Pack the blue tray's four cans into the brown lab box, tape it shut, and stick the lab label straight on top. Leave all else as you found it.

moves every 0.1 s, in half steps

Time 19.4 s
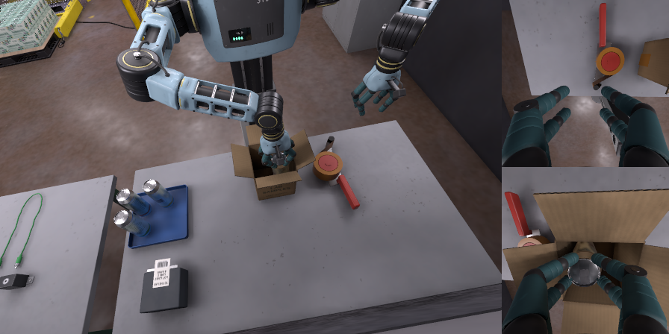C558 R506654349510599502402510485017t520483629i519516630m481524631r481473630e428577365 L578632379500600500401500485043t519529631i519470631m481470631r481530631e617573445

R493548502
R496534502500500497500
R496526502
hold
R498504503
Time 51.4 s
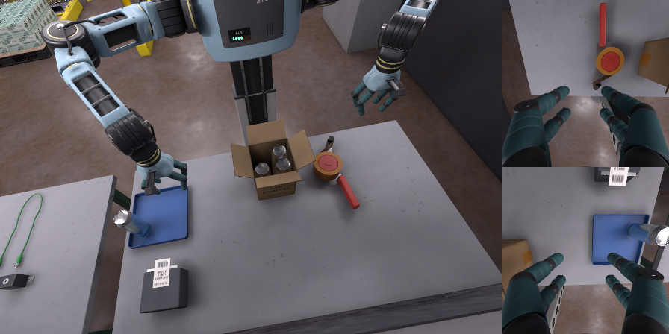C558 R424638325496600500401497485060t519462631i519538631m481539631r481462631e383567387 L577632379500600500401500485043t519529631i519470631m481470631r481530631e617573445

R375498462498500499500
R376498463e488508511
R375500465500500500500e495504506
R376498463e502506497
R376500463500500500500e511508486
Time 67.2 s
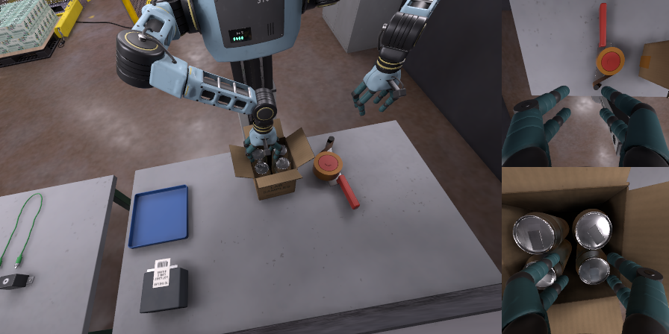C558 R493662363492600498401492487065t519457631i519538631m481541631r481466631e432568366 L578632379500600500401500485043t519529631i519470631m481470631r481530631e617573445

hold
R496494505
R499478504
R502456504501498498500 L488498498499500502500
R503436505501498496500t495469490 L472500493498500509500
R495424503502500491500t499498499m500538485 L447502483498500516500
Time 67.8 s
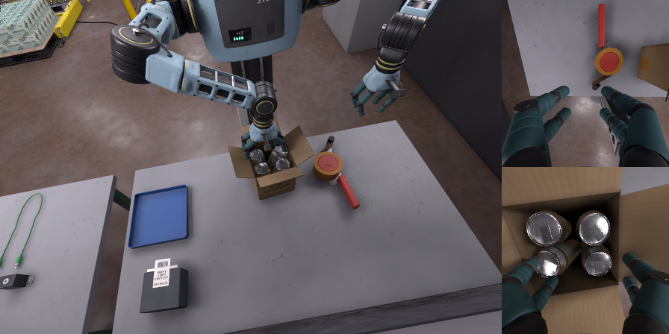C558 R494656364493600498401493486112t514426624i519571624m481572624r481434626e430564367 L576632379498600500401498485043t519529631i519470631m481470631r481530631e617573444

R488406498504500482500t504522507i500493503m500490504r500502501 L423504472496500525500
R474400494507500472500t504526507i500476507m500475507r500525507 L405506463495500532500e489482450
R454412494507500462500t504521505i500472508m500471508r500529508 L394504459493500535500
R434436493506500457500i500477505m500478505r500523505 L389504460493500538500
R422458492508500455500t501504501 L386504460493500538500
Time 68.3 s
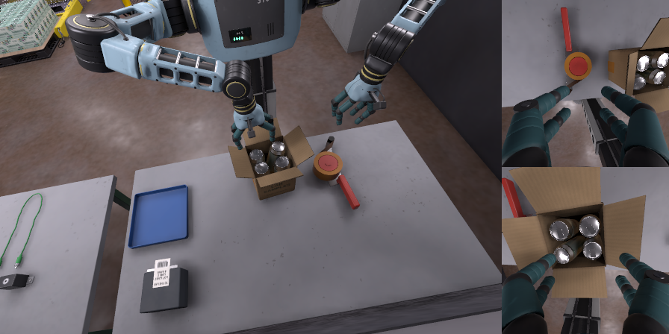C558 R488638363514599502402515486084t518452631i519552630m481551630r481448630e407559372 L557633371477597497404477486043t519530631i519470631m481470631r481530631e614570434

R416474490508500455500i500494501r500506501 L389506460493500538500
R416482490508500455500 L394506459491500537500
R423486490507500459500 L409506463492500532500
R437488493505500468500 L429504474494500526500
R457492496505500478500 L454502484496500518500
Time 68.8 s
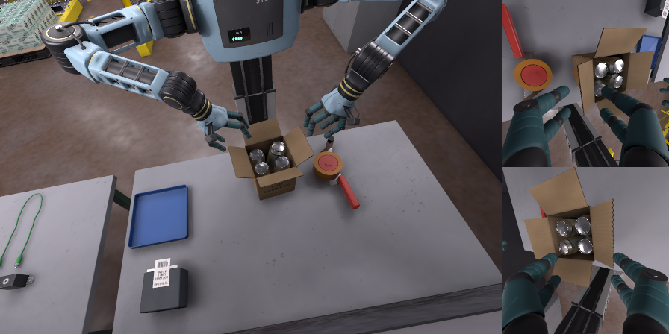C558 R472633360545589506412545487076t519454631i519546631m481547631r481454631e380569390 L535635362455589493412454487043t519530631i519470631m481470631r481530631e610571422

R479496501502500488500
hold
hold
hold
hold
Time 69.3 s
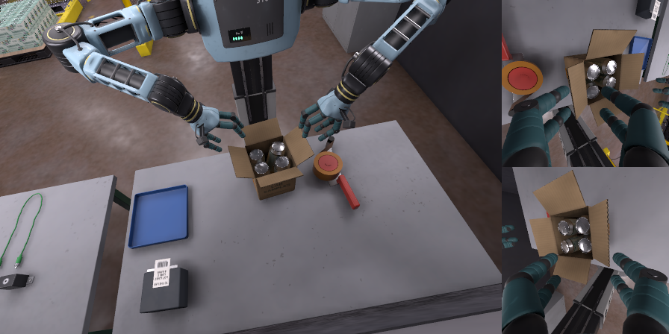C558 R469633360549587507414550487076t519454631i519546631m481547631r481454631e376571394 L532635361451587493414450488043t519530631i519470631m481470631r481530631e610572421

L495498516499492502500
L492498527499486502500
L491498534500482500500
L491500534500482500500e508492519
L494500523
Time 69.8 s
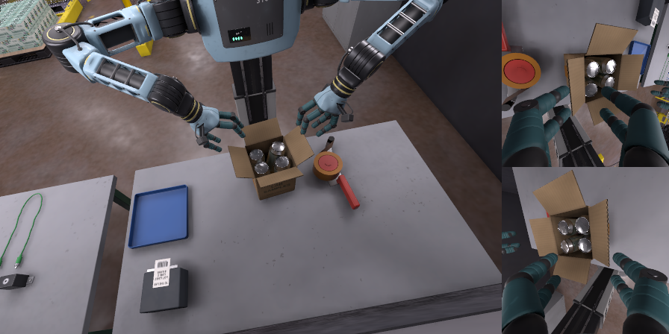C558 R469633360549587507414550487076t519454631i519546631m481547631r481454631e376571394 L531635366452587488416450480043t519530631i519470631m481470631r481530631e611571425

hold
hold
hold
hold
hold
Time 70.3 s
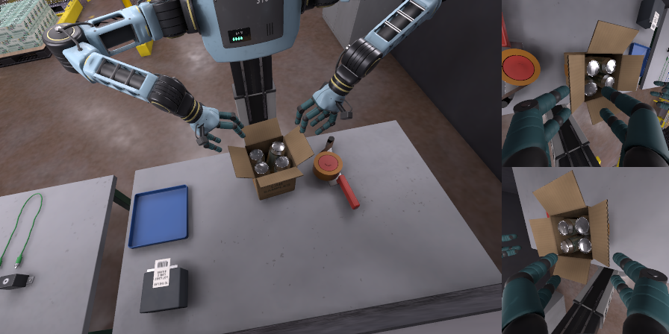C558 R469633360549587507414550487076t519454631i519546631m481547631r481454631e376571394 L530635367452587487416450478043t519530631i519470631m481470631r481530631e612571426

L499518504
L500540503
L500562503
L497570500500498500500
L484560498
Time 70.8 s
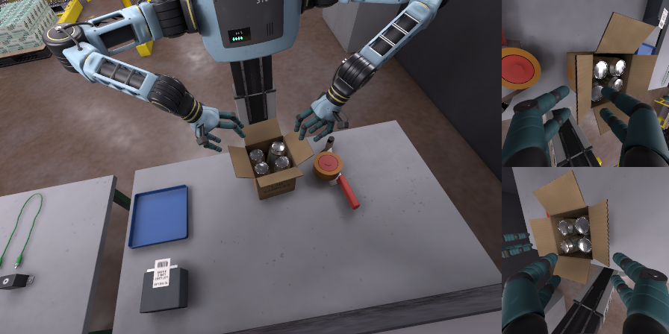C558 R469633360549587507414550487076t519454631i519546631m481547631r481454631e376571394 L530645367452587487416450477043t519530631i519470631m481470631r481530631e611574423

L467542494
L451514491500500500500
L443492488
L439476487e467484451
Re504490495 L440472486e463482453
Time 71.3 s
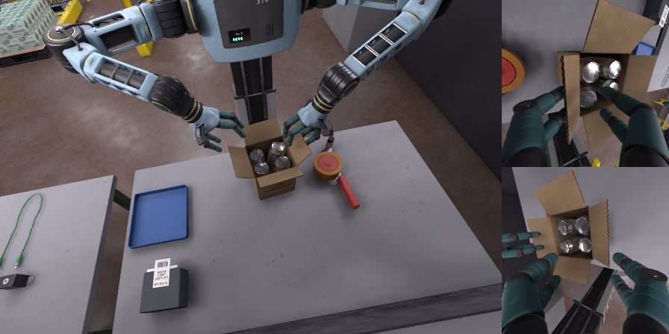C558 R469633360549587507414550487076t519454631i519546631m481547631r481454631e376571394 L519647364452587487416450477044t519530631i519469631m481469631r481530631e606574414

L437478486e465482451
Re502488497 L436488485
L434504486i500502500m500502500
L437518486
L446530488500500497500m500502500
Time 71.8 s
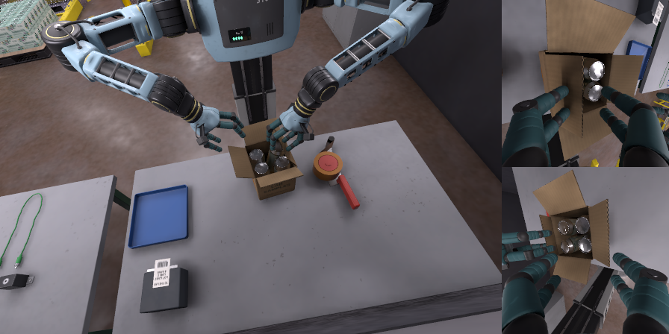C558 R469633360549587507414550487076t519454631i519546631m481547631r481454631e377570394 L506646360452587487416451477044t519530631i519469631m481469631r481530631e597573403

L453538491501500496500m500503500
L464536494501500493500i500503500
R499502502500498500500 L471532495502500491500
R498522499500494500500 L484522498501500493500m500501500
R497544498500490500500 L493508499501500496500i500503500m500499500
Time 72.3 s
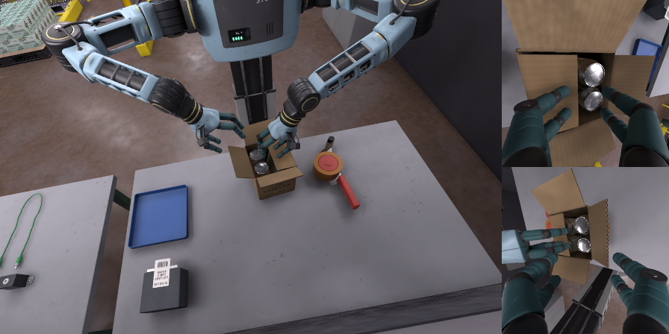C558 R469634360549587508414550486076t519454631i519546631m481547631r481454631e377570393 L500653359457590489414456477042t519530631i519471631m481471631r481530631e588575395

R497566495500486500500 L503486502501500496500i500501500e498484499
R504576495500482500500 L512462504504500495500e500470503
R522560502500486500500 L522432502505500491500i500499500e510462510
R544534512500490500500 L529414492507502488500i500498500m500498500e508458512
R559500516 L531420461510502485500m500499500
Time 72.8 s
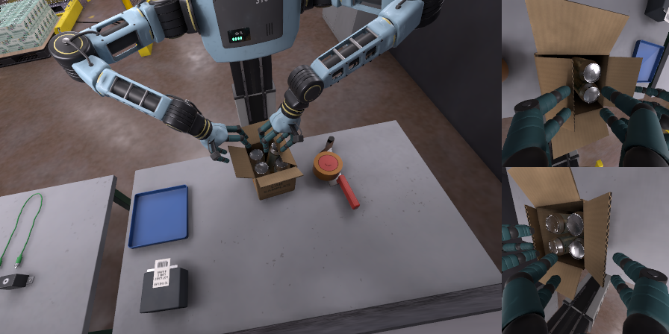C558 R472647359548587513416550478076t519454631i519546631m481546631r481454631e382574387 L503644358462592491411461475042t519530631i519471631m481470631r481530631e588569397

R565480518 L533444426511502483500
R566472519 L531470400511502483500
R568476521 L528490387510502485500
R569488522497500500500 L526500380508502486500
R571502523492500504500i500498500m500498500 L525504382508502486500
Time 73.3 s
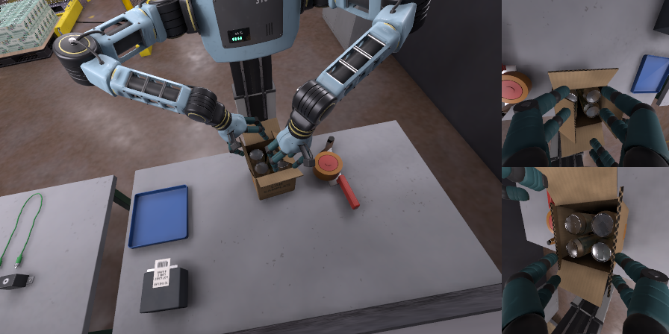C558 R487643363547587513416549477078t519454631i519548631m481548631r481454631e391571379 L509637335474597500407475474043t519530631i519470631m481470631r481530631e578568391

R564518525483502509500 L525514392506502487500
R554530525473502514500i500497500 L524526409504500488500
R539534521467504519500e579466465 L517546440502500491500
R528532517463506524500m500498501 L510562467
R516530512463508527500i500499500 L504566488
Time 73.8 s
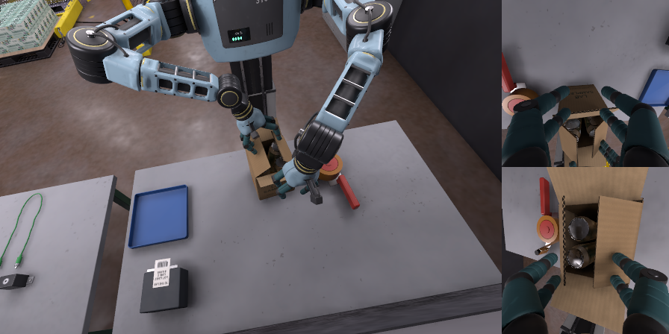C558 R496649367534594493410531471075t519454631i519545631m481545631r481454631e407565371 L513645320480598505405482474043t519530631i519470631m481470631r481530631e560577384

R508530509465510528500i500501500m500499501 L504558498
R505530507466510529500i500501500 L503536502
R503530502466510529500 L502516504
R502526501470508525500m500502501 L496498518
R500520500475508519500m500503500 L491488534
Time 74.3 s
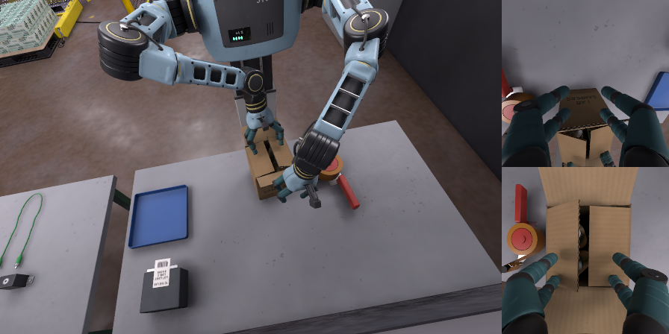C558 R497654367513594469404504472076t519454631i519546631m481543631r481453631e425563367 L513651321481598504405482474043t519530631i519470631m481470631r481530631e559580384

R497514500m500504500 L487474546
Rm500505500 L485466554
Rm500505500 L483466560e541460512
Rm500505500r500502501e503502500 L481474569
Rm500506500 L480486573
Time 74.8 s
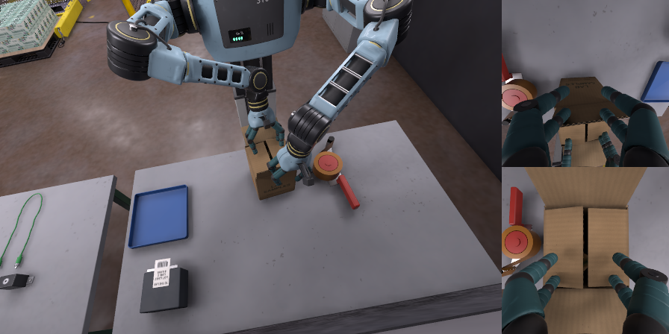C558 R497655367510593465404501474076t519454631i519546631m481544631r481453631e430563367 L510645333481598503405482474043t519530631i519470631m481470631r481530631e569573386

L480498573
R497508498m500506500 L481510569
L482522565
Rr500503501 L485534554
L487542546
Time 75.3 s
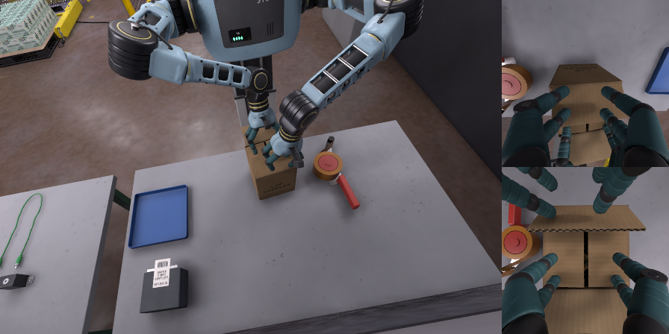C558 R497655367510593465403500474076t519454631i519546631m481547631r481454631e430563367 L507649346481598503405482475043t519530631i519470631m481470631r481530631e574570389

Rr500502500 L490544528
L493538515
Rm500502500 L497526508
L498514503
hold
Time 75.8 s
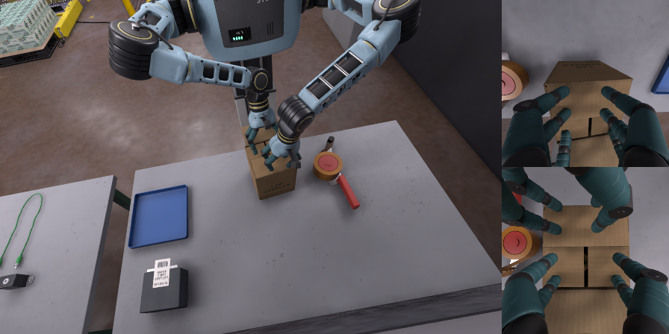C558 R497655367510593464403500474076t519454631i519546631m481547631r481454631e431563367 L506654349481598504405482474043t519530631i519471631m481471631r481530631e574573388

hold
R490484510502500501500m500501500
R484466523503500502500m500501499 Lm500498501
R478446547509500502500m500499500r500501500 Li500499501
R474438569513500503500m500498500r500499500 Li500499501
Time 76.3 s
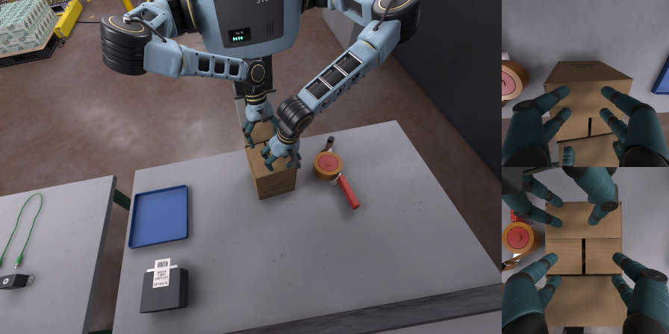C558 R495649372509594467403500474076t519454631i519546631m481548631r481455631e428560368 L506654349481598504405483474043t519530631i519470631m481470631r481530631e574572388

R469444593521500506500
R467458609524500509500e487474507
R468478615527500508500e498488503
R471498607525500507500
R479530578518500506500
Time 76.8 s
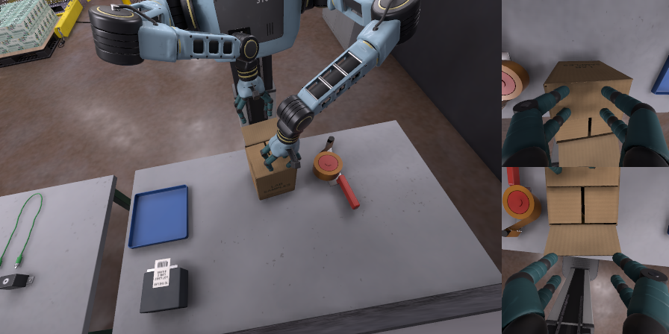C558 R488643395505598482403500474076t519454631i519546631m481547631r481454631e426556369 L506654349481598504405483474043t519530631i519470631m481470631r481530631e574573388

R486556543512500504500 Lm500498500
R497558508 Li500499501
R504542482
R509508466
R512480453498500499500
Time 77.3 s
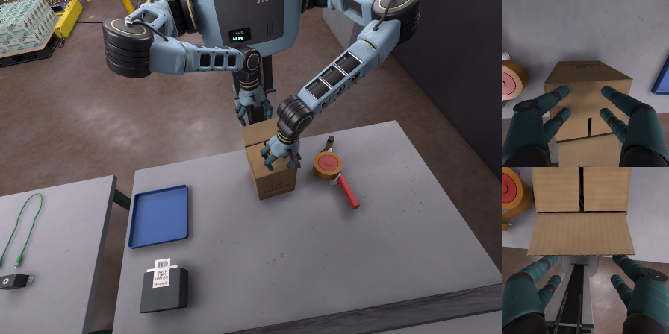C558 R488651394503599486403500474076t519454631i519546631m481547631r481454631e429562367 L506654348481598504405483474043t519530631i519470631m481470631r481530631e574572388

R515468443494500498500
R517472434490500497500
R518484430484500498500e493484505
R519498428481500495500e503490502
R518510430479500494500
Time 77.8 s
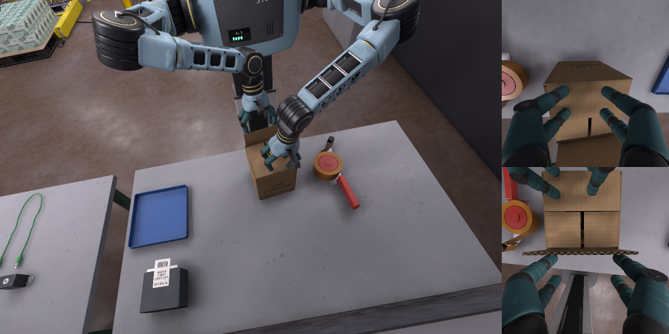C558 R492647379506597477403500474076t519454631i519546631m481547631r481454631e426558368 L506654348481598504405483474043t519530631i519470631m481470631r481530631e574573388

R518518432479500494500
R517524437479500494500
R515530443481500495500t500501499
R511534457485500496500
R507532475
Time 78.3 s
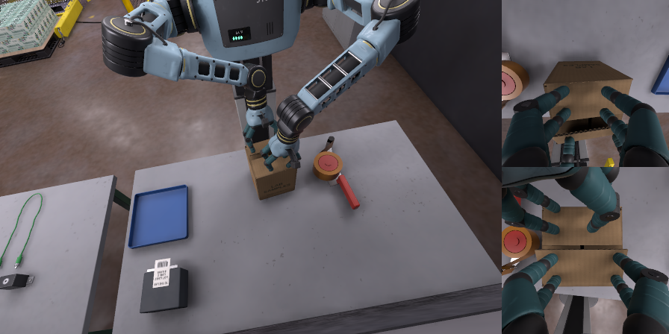C558 R496653367509593465403500474076t518454631i519546631m481547631r481455631e428561367 L506654348481598504405483474043t519530631i519470631m481470631r481530631e574572388

R503522490496500499500
R501512496m500499500 L499502502
R499492502t500499501 L501488498
R498468509 L502466494
R495438519 L503434490
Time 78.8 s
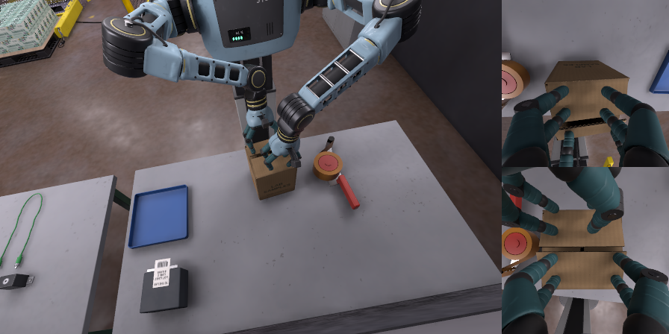C558 R496651367510593464403500474076t518454631i519546631m481546631r481454631e428561367 L506651348481598504405482474044t519530631i519469632m481470631r481530631e574572388

R490414525m500499500e475444519 L507408488i500501499
R474402523 L519398495
R456404514 L538402507m500501500
R435426492 L561426523
R423452475 L575454534
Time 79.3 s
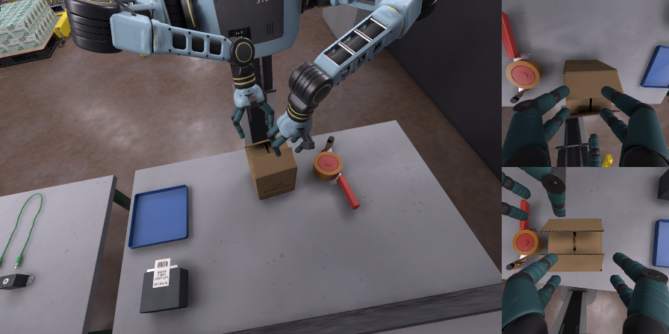C558 R489634369510593463404500474076t518454631i519546631m481546631r481454631e417550373 L512633348480598503405482474043t519530631i519470631m481469631r481530631e581563393

R430474470 L569476535
R445484476 L556490529
R467492487 L533494519
hold
R494498501
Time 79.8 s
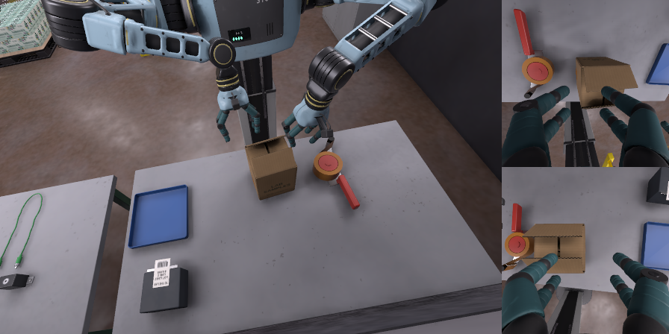C558 R479630364510593464403500474076t518454631i519546631m481546631r481454631e403550378 L522630353480598503405482474043t519530631i519470631m481469631r481530631e591562400

hold
hold
hold
L500500503 B500503501
B500510503
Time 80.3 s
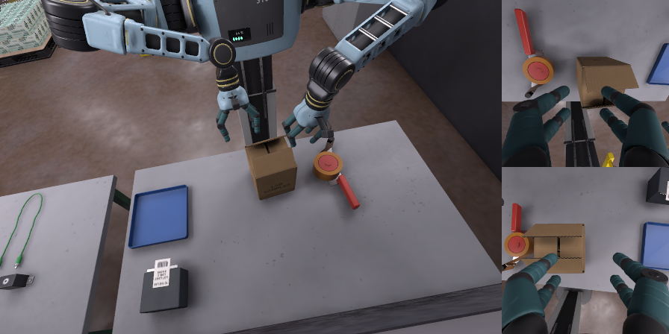C558 R479630364510593464403500474076t518454631i519546631m481546631r481454631e403550378 L523630353481598504405482474043t519530631i519470631m481470631r481530631e591562400

B501521505
B501533507
B501543510
B501550512
B501556513
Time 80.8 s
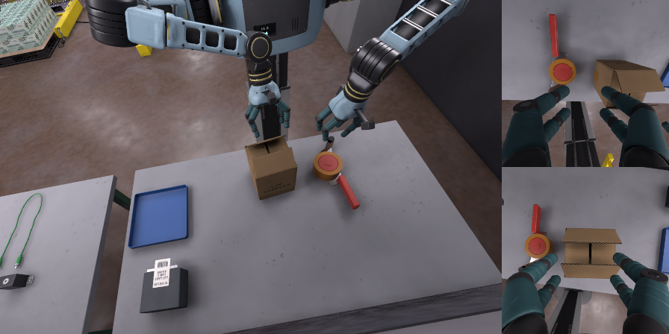C558 R501630366510593464404500471076t518454631i519546631m481546631r481454631e425550377 L545630357480598503406482471043t519530631i519470631m481470631r481530631e612562406

B501559514
B501559515
R498500503 B501558514
B501555513
B501549512
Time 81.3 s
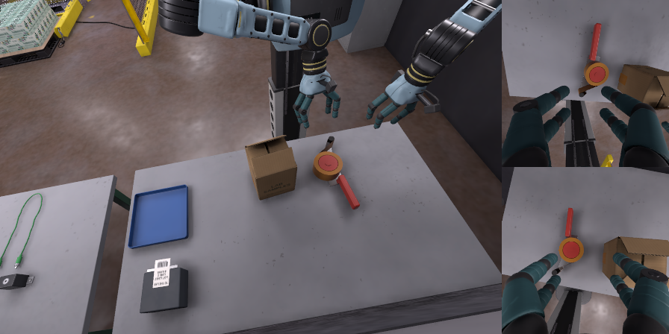C558 R540630372512593465406499465076t518454631i519546631m481546631r481454631e460550379 L585630365480598502408482466043t519530631i519470631m481470631r481530631e646562417

B501540510
B501531507
B501520504
B500509502
hold
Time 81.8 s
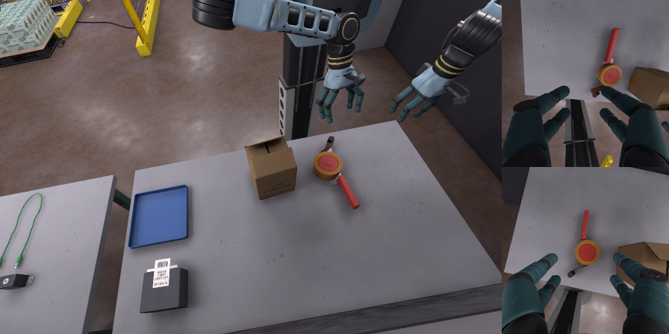C558 R554630375513593465407499464076t518454631i519546631m481546631r481454631e476550381 L599630369480598502408482464043t519530631i519470631m481470631r481530631e661562422

hold
hold
hold
hold
R504502501501508498500t500504500i500495500m500495500r500505500
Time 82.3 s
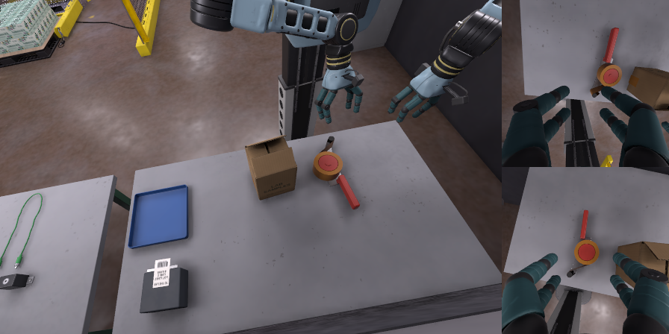C558 R554630375513593465407500464076t518454631i519546631m481546631r481454631e477550380 L599630369480598502408482464043t519530631i519470631m481470631r481530631e661562423

R501508496504518495500
R502516491507532491500t500504500i500495500m500495500
R504520485510544487500t500504500i500495500m500495500r500505500
R508526481512556484500t500504500i500496500
R510530477515566481500i500494500m500494500r500506500
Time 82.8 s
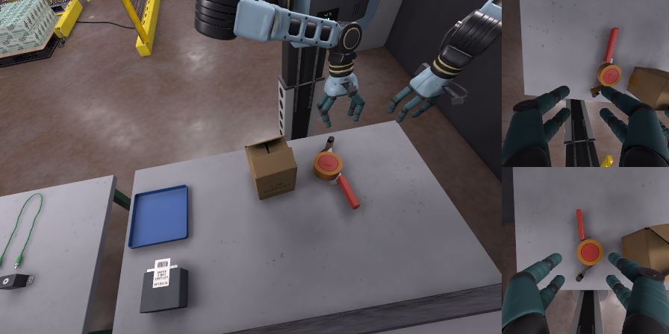C558 R554635371511594468401509493063t518460631i519539631m481539631r481461631e478553379 L598630369480598502408482464043t519530631i519470631m481470631r481530631e661562423

R513532477516572480500t500512499i500481498m500481498r500519498e514526486
R513534477516574480500t500504500i500494500m500493500r500506500
R510534477515574481500t500499500i500503500m500503500r500497500
R509534476515574481500t500495500
R509534476514574483500
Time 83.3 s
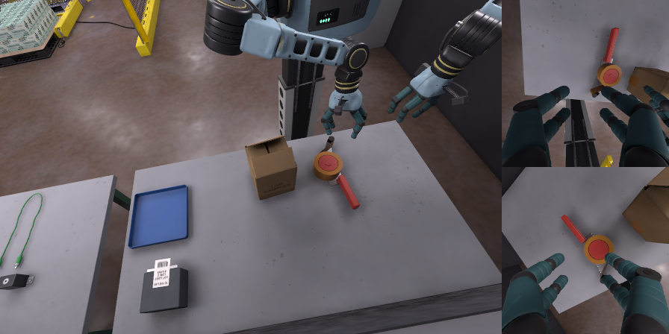C558 R557642366509596475415520548057t518463631i519536631m481535631r481464631e481560375 L598630369480598502408482464043t519530631i519470631m481470631r481530631e661562423

R511534476514574483500
R511534476514574486500e519526489
R511534476514574486500
R511534476513574487500
R510534477513576487500
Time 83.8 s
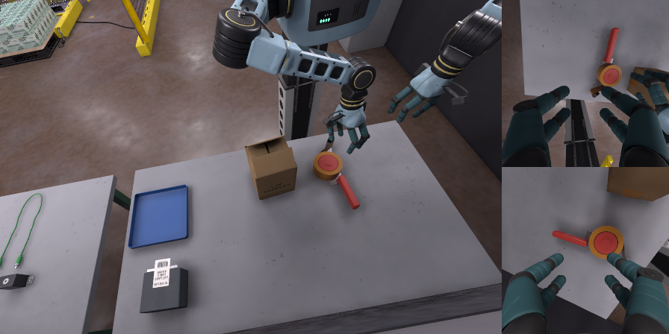C558 R560650360506598481456520588060t518462631i519538631m481538631r481462631e485566373 L598630369480598502408482464043t519530631i519470631m481470631r481530631e661562423

R510534477512576489500
R510534477512576489500
R511534476510576490500
R510534475511576493500e525528494
R510534475511576493500e527522496
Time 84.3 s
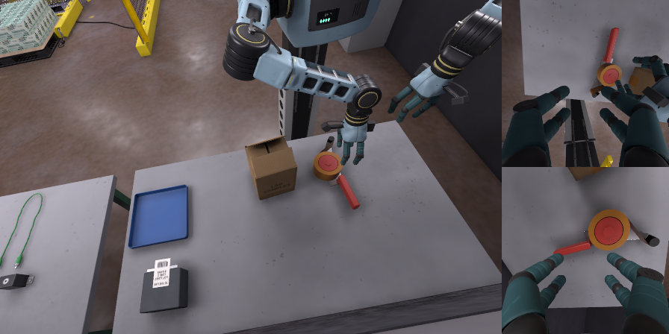C558 R562658355504599487513512598060t518462631i519538631m481538631r481462631e489573372 L598630369480598502408482464043t519530631i519470631m481470631r481530631e661562423

R511534476511576493500
R511534476509576495500
R510532477509576495500
R510534477508578496500
R510532475508578496500
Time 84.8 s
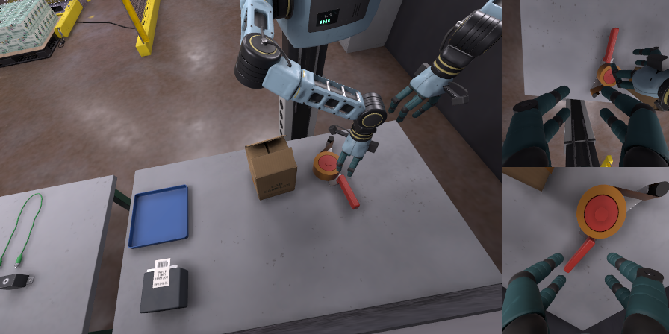C558 R565666349502600494566504575060t518462631i519538631m481538631r481462631e495579371 L598630369480598502408482464043t519530631i519470631m481470631r481530631e661562423

R509534476507576498500
R510532477508574499500
R509530479506566499500
R508524483506558499500
R504518488503544500500
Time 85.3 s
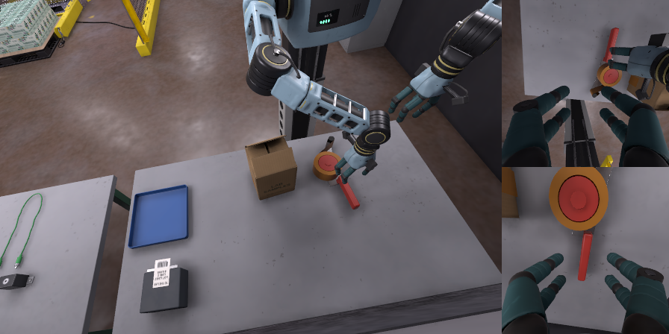C558 R567672344500600499594500534060t518462631i519538631m481538631r481462631e501586371 L598630369480598502408482464043t519530631i519470631m481470631r481530631e661562423

R503512492503532500500
hold
R500502500
hold
hold
R497520500498500499500t500505500i500495500m500495500r500505500
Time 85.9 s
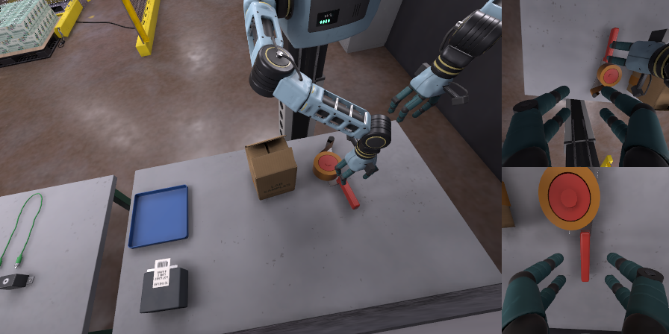C558 R567674343500600500597500524060t518462631i519538631m481538631r481462631e503587372 L598630369480598502408482464043t519530631i519470631m481470631r481530631e661562423

R497542500
R496564502498502499500t500505500i500495500m500495500r500505500
R496574502t500505500i500495500m500495500r500505500
R498574503t500505500i500495500m500495500r500505500
R498568503t500505500i500495500m500495500r500505500
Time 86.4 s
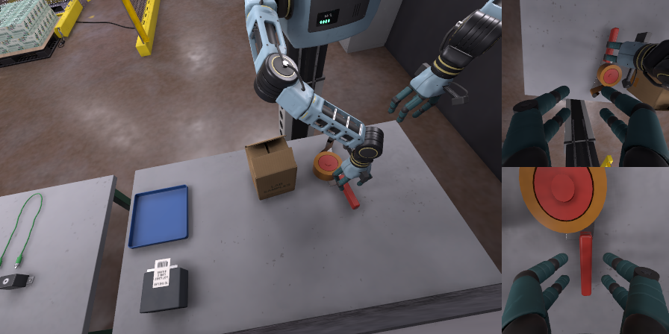C558 R567687343500600500597500523046t518469631i519532631m481531631r481468631e506595373 L598630369480598502408482464043t519530631i519470631m481470631r481530631e661562423

R499558504t500505500i500495500m500495500r500505500
R499548502t500505500i500495500m500495500r500505500
R499532502t500505500i500495500m500495500r500505500
Rt500505500i500495500m500495500r500505500
Rt500505500i500495500m500495500r500505500
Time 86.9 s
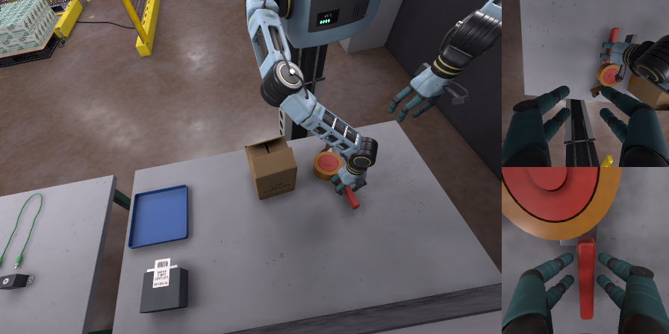C558 R567696343501600500597500523032t518477631i519525631m481525631r481475631e510601376 L598630369480598502408482464043t519530631i519470631m481470631r481530631e661562423

Rt500505500i500495500m500495500r500505500
Rt500505500i500495500m500495500r500505500
Rt500505500i500495500m500495500r500505500
Rt500505500i500495500m500495500r500505500
Rt500505500i500495500m500500499r500505500
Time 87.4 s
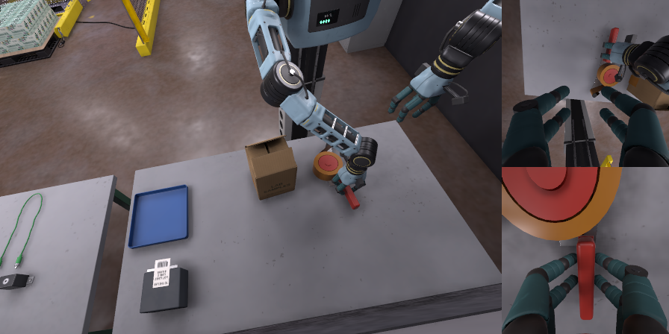C558 R567696343501600500597499523020t518483631i519519631m481519631r481482631e510601376 L598630369480598502408482464043t519530631i519470631m481470631r481530631e661562423

Rt501500500i500501500m500501500r500505500
Rt500505498i500492498m500492498r500507498
Rt500516493i500476489m500475490r500522490
Rt500525487i500462478m500462479r500534479
Rt500527484i500459473m500460474r500538474
Rt500527485i500460474
Ri500461474
hold
Rt500526486
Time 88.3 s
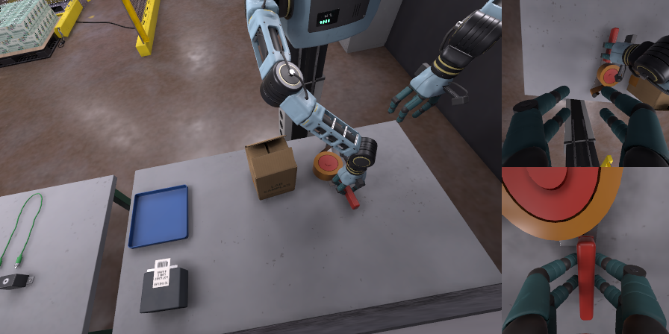C558 R567696343501600500597499523015t519486630i519517631m481517631r481486631e510601376 L598630369480598502408482464043t519530631i519470631m481470631r481530631e661562423

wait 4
R499496504
hold
hold
R499496502
hold
hold
R498476503
R498452503
R499418502
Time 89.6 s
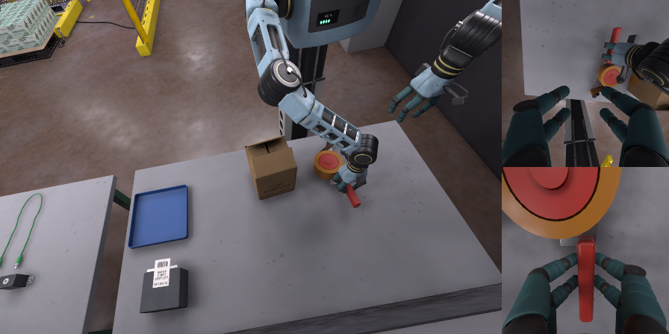C558 R567692343501600499597499523015t519486630i519517631m481517631r481485631e508599375 L598630369480598502408482464043t519530631i519470631m481470631r481530631e661562423

R499394502e477434481
R498372503e474426482
R499364504
R499364504
R499364502
